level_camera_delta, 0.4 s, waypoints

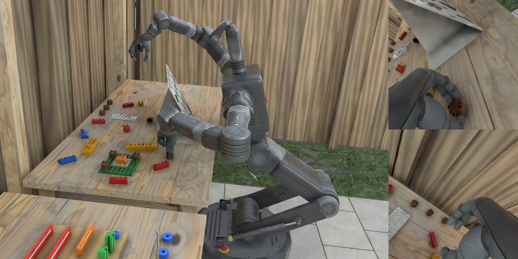R -249 436 1952, 0 100 0, -99 0 11, 38, tips 15 20 124, 24 73 125, 6 73 125, -10 40 66, -22 39 60. L -55 701 1431, 0 100 0, 9 0 -100, 27, tips 15 -24 125, 24 -66 125, 6 -66 125, -10 -40 66, -22 -39 60. Base. Camera 724, 2 38 92, 100 -6 0

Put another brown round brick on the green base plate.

R500500500500500500499t500500500i500500500m500500500r500500500l500500500 L486475486500506500482t502474492i498512497m499510496r500500497l501499497 B500500500
